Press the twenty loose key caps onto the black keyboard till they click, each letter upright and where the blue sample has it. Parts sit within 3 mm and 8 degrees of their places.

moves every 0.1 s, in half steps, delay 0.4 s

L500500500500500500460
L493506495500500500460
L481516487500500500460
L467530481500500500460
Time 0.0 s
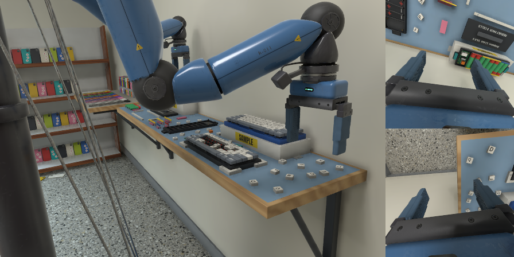C515 R557548386500600500446500584094e480513386 L484524608500600500446500584094e441475541

L456542474500500500460
L448550468500500500467
L442558463
L442558463
L447552467
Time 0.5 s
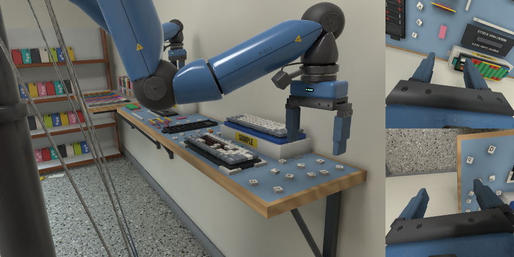C515 R557548386500600500446500584094e480513386 L479529605500600500446500584052e438480538

L457536471
L465516478
L477504486
hold
hold
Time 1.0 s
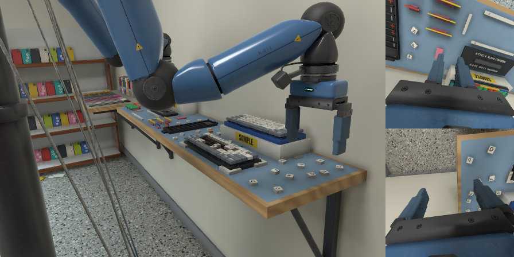C515 R557548386500600500446500584094e480513386 L464544595500600500446500584027e428496527

hold
hold
B501499499
B505496494
B513490486
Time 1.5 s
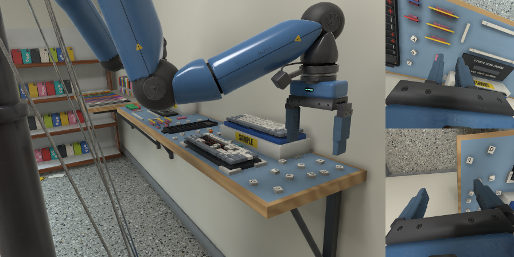C515 R557548386500600500446500584094e480513386 L461545593500600500446500584027e424500523

B521484478
L509500498 B525480474
B524481474
B519484479
R494496500 B511491487
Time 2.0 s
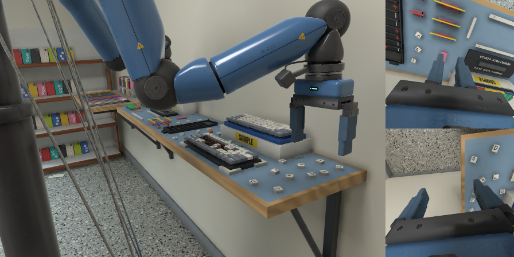C515 R559547382501600500449501586094e483513385 L469545591501600500449500586027e429500522

hold
hold
hold
hold
hold
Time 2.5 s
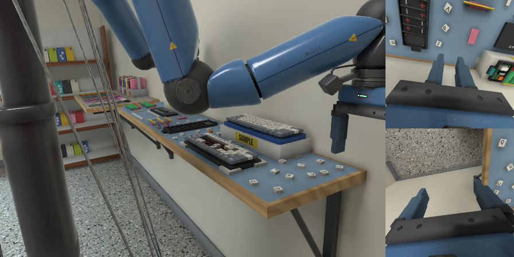C515 R572549368499600500456499590094e494513377 L498545584499600500456499590027e452500519

hold
hold
hold
hold
hold
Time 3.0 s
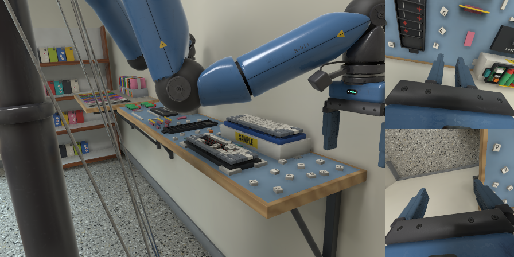C515 R569548370500600500455500589094e493513377 L494545585500600500455500589027e451500519

R493506517500498500460 L495510497500504500500
R488516535500498500460 L494520490500508500500
R481522551500496500460 L490530485500512500500
R473526563500494500500 L483538483500516500500
R466530577500494500500 L477544483500520500500
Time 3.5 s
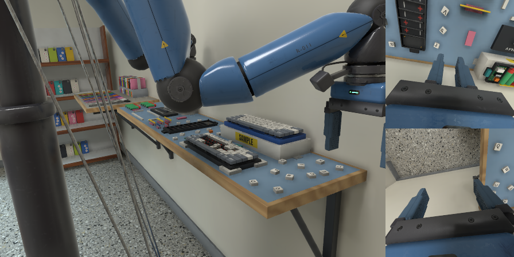C515 R569548370500600500455500589094e493513377 L494545585500600500456500590027e451500519

R461534587500494500500 L474548480500522500500
R461536589502494499500 L476552478500522500500
R463536588503494500460 L476550476500522500500
R464534590501492502460 L469536471500522500500
R464530590501492502470 L465520466500520500500
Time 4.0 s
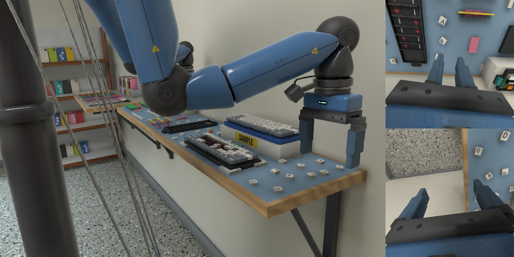C515 R562556387500600499451501587093e485514380 L490555580500600500470500595027e448504514

R464520584503494500500 L464514465500520500500
R468514573502494499500 L465514469500518500500
R477516552 L476516478500512500500
R487522530501498502500 L489518491500508500500
R496516514 L497512497
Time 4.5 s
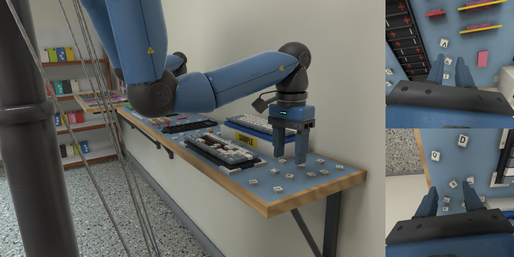C515 R552565412500600499445501584044e478515382 L482565572500600500490500599027e441509505

L500504500500502500500
hold
hold
L499498498
hold
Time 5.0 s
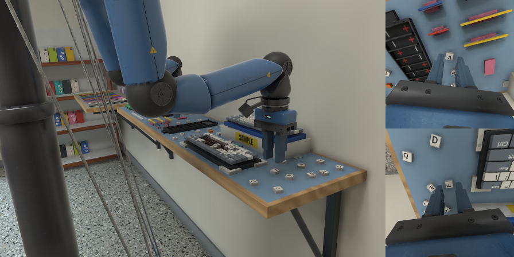C515 R547569422500600500443500582027e478515383 L478569568500600500499500600027e437511499

hold
hold
hold
R502518499
R502536499
R502536499
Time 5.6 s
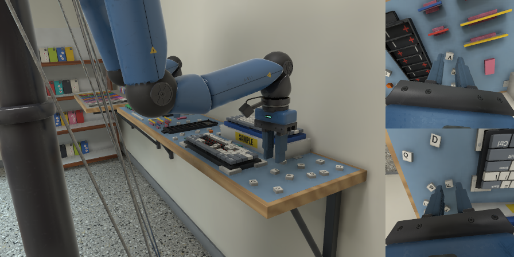C515 R547569422500600500443500582027e478515383 L478569568500600500499500600027e437511499

R502528499
R500516500
hold
L500500500
hold
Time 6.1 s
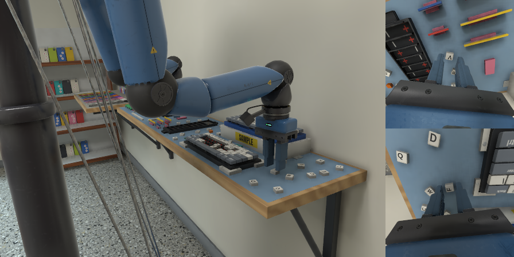C515 R548575422500600500443500582027e478515383 L478569568500600500499500600027e437511499

R500500500500500500488
hold
hold
hold
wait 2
R500496500
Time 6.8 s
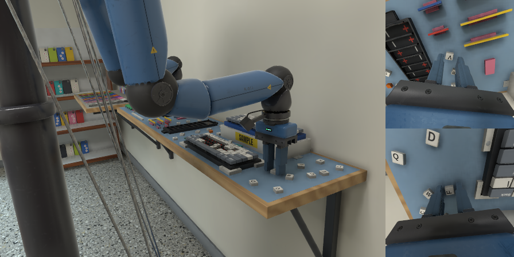C515 R548577422500600500443500582027e478515383 L478569568500600500499500600027e437511499

R495480504500500500497
R491464511500496500500
R478458530500482500500
R465458549500466500500
R454466563500452500500
R447478573500442500500
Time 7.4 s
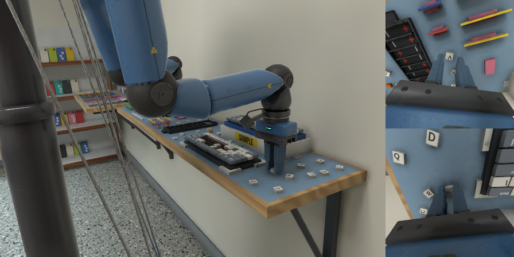C515 R548575422500600500443500582017e478515383 L478569568500600500499500600027e437511499

R444488578500436500500
R442494580501436502500
R442498580501436502500
R442500580501436502500
R443500581501436502500
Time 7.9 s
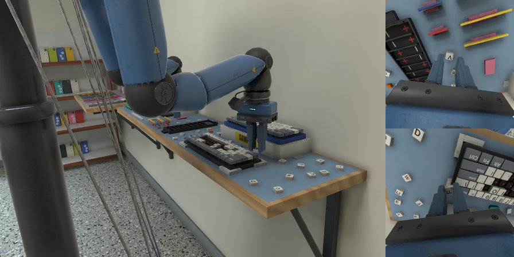C515 R537565436501600500418501557017e477515384 L478569568500600500499500600027e437511499

R445500580501438502500
R448500572501442502500
R454500563501448502500
R465504549500460500500
R477506531502474499500
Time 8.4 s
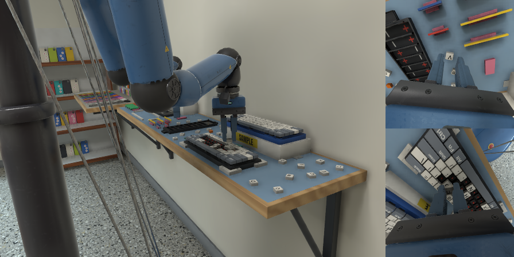C515 R521565458500600500400500499017e479514391 L478569568500600500499500600027e437511499

R489504515503486500500
R497500505501496502500
R500500500
hold
hold
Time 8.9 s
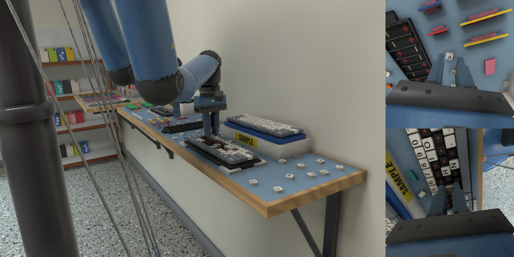C515 R510566474500600500410500457017e480513400 L478569569500600500499500600027e437511499

hold
R502510499 L503518500
R503520497 L506536500
R502522499 L503536500500502500500
R501518502 L500528500
R500510500 L500516500500500500500
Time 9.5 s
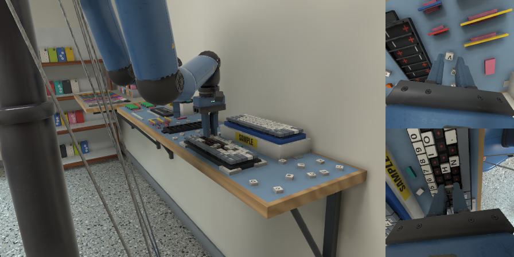C515 R510566474500600500411500455017e480513400 L478569568500600500499500600027e437511499

hold
hold
hold
hold
hold
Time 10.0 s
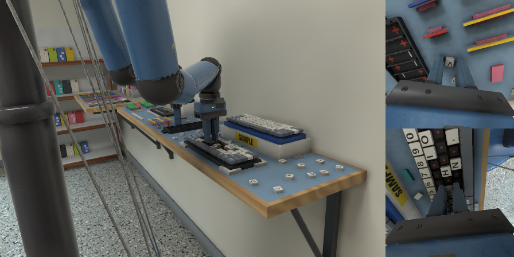C515 R510571474500600500411500455017e480513400 L478577569500600500500500600027e438511500

L502498499
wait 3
R500498500500500500510 L500500500500500500488
hold
hold
R500500500
hold
hold
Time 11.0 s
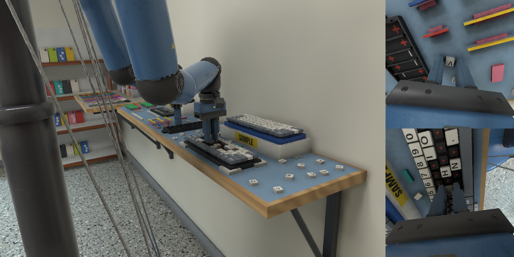C515 R510571474500600500411500455017e480513400 L479577568500600500500500600027e438511500

hold
L500500500500500500496
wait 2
R496494498 L500482494
R492490497 L504464486
R482492492 L509456468500496500500
R475498487 L512456447500494500500
R482504489 L518466432500492500500
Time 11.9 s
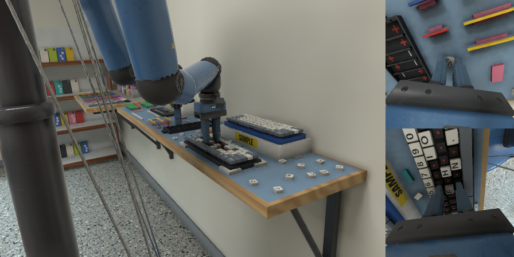C515 R510571474500600500411500455027e480513400 L479577568500600500500500600017e438511500

R495508497 L519478428498490501500
R500512500 L515488442497492500500
R501514502 L511496461499494498500
L507500481
hold
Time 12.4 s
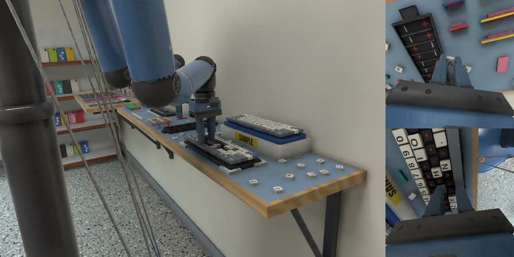C515 R506570472500600500411500455027e478514397 L482567558500600501496499600017e435513492

hold
hold
hold
hold
L503502503
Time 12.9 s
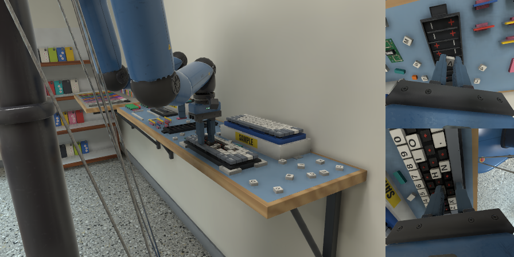C515 R506571472500600500411500455027e478513397 L484565548500600500491500600017e433514487

hold
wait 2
R500494500 L504498486500498500500
R502476496500502500500 L509498468500496500500
R513468475500504500500 L515498453500494500500
R526472448500506500500 L518498439500492500500
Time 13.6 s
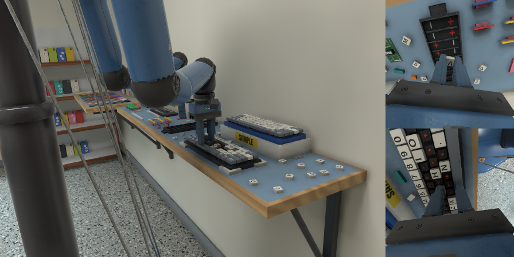C515 R506571472500600500411500455027e478513397 L484565548500600500491500600017e433514488

R534484426500510500500 L521498423500490500500
R539494413500510500500 L522498415500488500500
R542500411500510500500 L522500415498488501500
R541502414499510498500 L523500417497488500500
R541502414499510498500 L524500418499488498500
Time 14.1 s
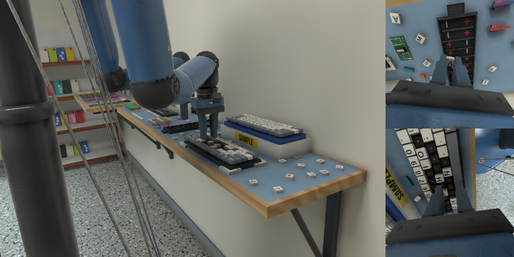C515 R509565467500600500409500458027e477514393 L488565539500600500487500599017e430515483

R541500414499510498500 L524500418499490498500
R541500414499510498500 L524500415499490498500
R543500412500510500500 L523500414498488501500
R543500412500510500500 L523500417498488501500
R542500411499510498500 L526500417499488498500
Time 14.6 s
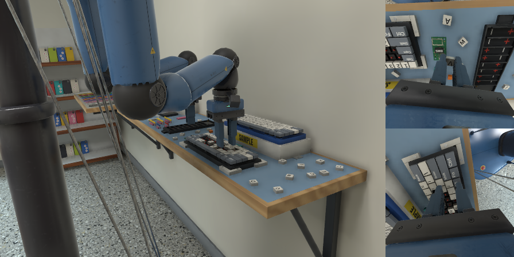C515 R520565442500600500406500467027e471515380 L494565515500600500475500597017e424515477

R543500412499510498500 L526500417499488498500
R543502415497510500500 L524500418497490500500
R540506421497510500500 L521500423497490500500
R535510430499508498500 L519500430500490500500
R525518452499506498500 L516504449500492500500
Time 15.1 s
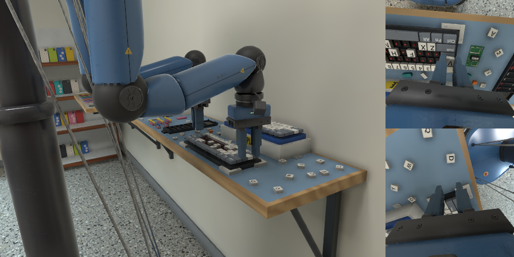C515 R532565418500600501403500476027e465515375 L501565492500600501465499594017e423515476

R515522471499504498500 L511508467
R508514488 L505506485497498500500
hold
hold
R498500501
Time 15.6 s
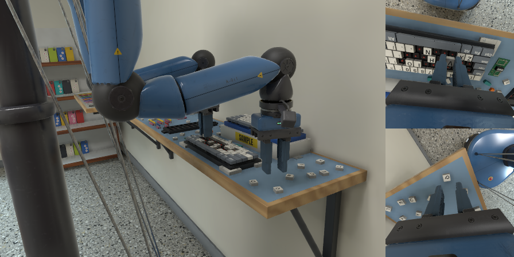C515 R541567399500600501401500484027e464515378 L506565472500600501456499590017e427515476

hold
hold
L499498498
L497498497
hold
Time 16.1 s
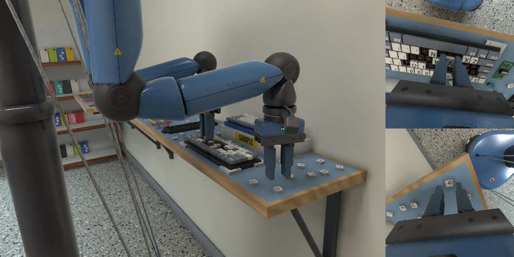C515 R542569397500600500401500485027e464515378 L507566470500600499455501589017e428515476

hold
hold
R502518499 L500510500
R503536497 L498522501503500500500
R504538499 L498522501
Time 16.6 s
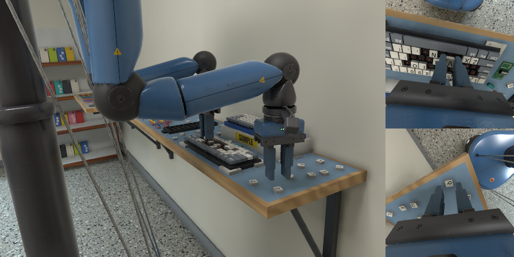C515 R542569397500600500401500485027e464515378 L507566470500600499455500590017e427515476

R503528500 L500516500
R500514500 L500510500
hold
hold
R500500500
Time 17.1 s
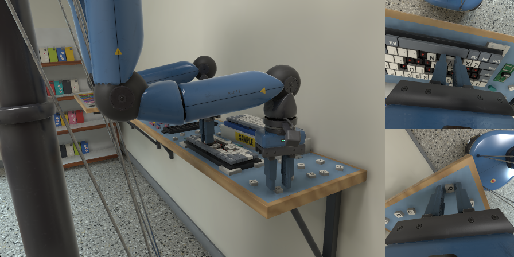C515 R543576397500600500401500485027e465515378 L507570470500600501455499590017e427515476

R500500500500500500487 L498500501500500500510
hold
hold
hold
hold
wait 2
